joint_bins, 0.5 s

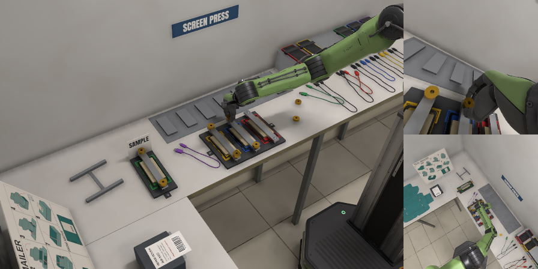R joints 8 37 79 -95 97, 403 -527 57, 0 0 -100, -26 -97 0, 19, tips 15 28 124, 23 63 125, 6 61 125, -10 43 56. Torso joints 801. Base. Camera 1117 437 1128, -37 -61 -70, -85 52 -1

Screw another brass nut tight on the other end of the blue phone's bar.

128 129 131 125 128 12 128 128 128 128 128 128 128 128 128 128 128 128 128 128 128 128
